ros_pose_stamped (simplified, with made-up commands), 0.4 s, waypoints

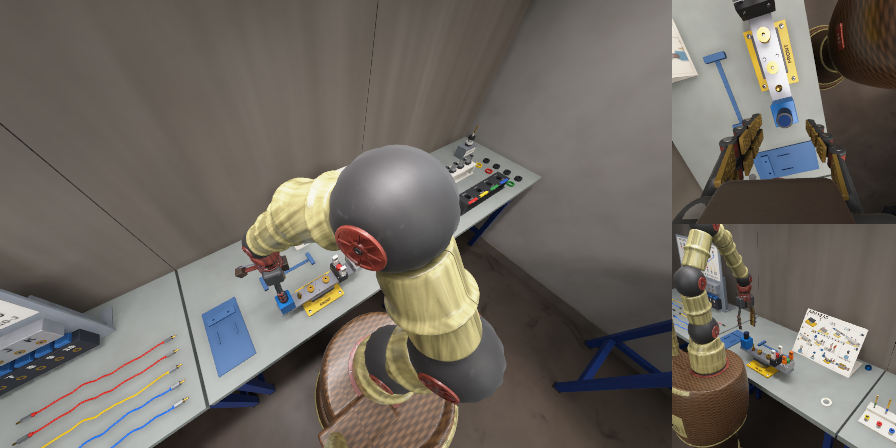R 395 137 1097, 1 1 -100, -98 22 -1, 70. Base. Camera 38 152 1822, 52 -35 -78, -55 -84 0
pose: {position: {x: 0.3950, y: 0.1373, z: 1.0967}, orientation: {x: -0.626, y: 0.780, z: 0.000, w: 0.004}}
gripper: {position: 0.0695}
base: {forward: 0.0000, left: 0.0000, turn_left: 0.000}

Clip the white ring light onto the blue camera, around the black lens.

pose: {position: {x: 0.3958, y: 0.0414, z: 1.1595}, orientation: {x: -0.710, y: 0.704, z: 0.003, w: 0.001}}
gripper: {position: 0.0694}
base: {forward: 0.0000, left: 0.0001, turn_left: 0.000}
